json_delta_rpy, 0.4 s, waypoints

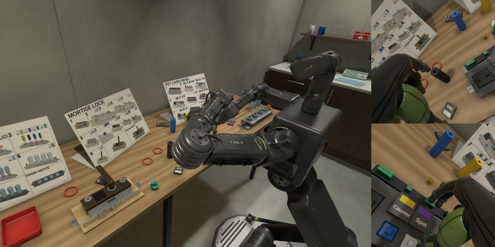R 450 27 75, 0 2 -100, 100 3 0, 55, tips 15 11 124, 24 82 126, 6 82 125, -10 41 62, -21 38 57. L 377 221 225, 0 0 -100, -100 1 0, 72, tips 15 12 123, 15 -106 124, 7 -44 74, -10 -40 66, -21 -39 59. Base. Camera -111 830 703, 59 -64 -50, -71 -70 7

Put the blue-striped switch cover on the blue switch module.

{"right": {"position": {"x": -28.3, "y": -42.4, "z": 20.0}, "rotation": {"roll": -0.4, "pitch": 0.5, "yaw": 22.3}, "grip": 0.64, "thumb": {"thumb_x": 0.0, "thumb_y": -3.0, "thumb_z": 0.0}, "index": {"index_x": 0.0, "index_y": 3.1, "index_z": 0.0}, "middle": {"middle_x": 0.0, "middle_y": 2.4, "middle_z": 0.0}, "ring": {"ring_x": 0.0, "ring_y": 0.0, "ring_z": 3.0}, "little": {"little_x": 0.0, "little_y": 0.0, "little_z": 2.0}}, "left": {"position": {"x": 0.4, "y": -0.9, "z": 0.9}, "thumb": {"thumb_x": 0.1, "thumb_y": 0.1, "thumb_z": 0.0}, "index": {"index_x": -0.1, "index_y": -0.2, "index_z": -0.5}, "middle": {"middle_x": 0.0, "middle_y": 0.0, "middle_z": -0.1}, "ring": {"ring_x": -0.1, "ring_y": 0.1, "ring_z": 0.0}, "little": {"little_x": -0.3, "little_y": -0.2, "little_z": -0.7}}, "base": {"forward": 0.0, "left": 0.1, "turn_left": 0.0}}
